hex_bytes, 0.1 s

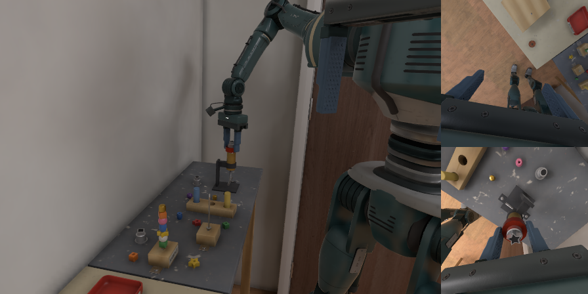R 48 286 994, 1 100 0, -61 1 79, 43. L 137 35 249, 0 100 0, -40 0 92, 110. Base. Camera 445, 1 28 96, 100 -3 0

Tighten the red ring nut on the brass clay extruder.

8008008007FE7FEADCA94800800800800800800000800800800
